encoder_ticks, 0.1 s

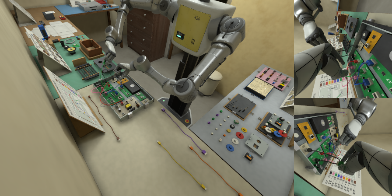R joints 23 86 -61 117 1 5 3, 562 -334 181, 75 5 -66, -3 100 4, 0, tips 17 41 134, 17 66 136, 7 48 68, -12 47 60. L joints 55 16 -88 100 -5 -50 23, 547 -200 124, 69 -7 -72, -1 99 -11, 10, tips 15 -32 134, 16 -69 136, 7 -47 80, -11 -44 71. Torso joints 819. Base. Camera 896 491 760, -47 -48 -74, -77 63 7
2311,3024,1358,3374,2060,2106,2087,0,17,41,134,17,66,136,7,48,68,-12,47,60,2674,2229,1044,3186,1995,1477,2305,10,15,-32,134,16,-69,136,7,-47,80,-11,-44,71,819,0,0,2048

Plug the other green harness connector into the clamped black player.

2280,3021,1381,3406,2051,2077,2083,0,21,79,113,25,24,112,7,48,68,-11,46,60,2714,2257,1047,3275,2048,1405,2292,11,15,-31,134,16,-69,136,7,-47,80,-11,-44,71,820,0,0,2048
